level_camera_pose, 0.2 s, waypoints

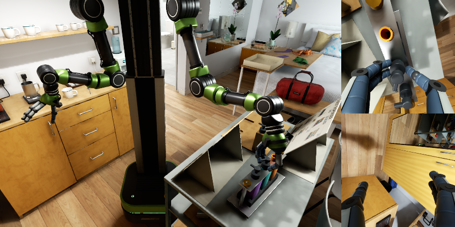R -646 546 822, -45 77 -46, -29 -61 -74, 126, tips 0 -75 146, 12 74 147, -12 74 147. L 374 583 562, -1 100 0, 30 1 -95, 28, tips 0 23 146, 12 -22 147, -12 -22 147. Base. Camera 744, 0 53 85, 100 0 0
R339637456455577454471439426126t500500500i500500500m500500500 L593646391499600500530501405028t500500500i500500500m500500500 B500500500

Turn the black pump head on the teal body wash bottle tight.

L593646391499600501489500401022t500494498i500504499m500504499
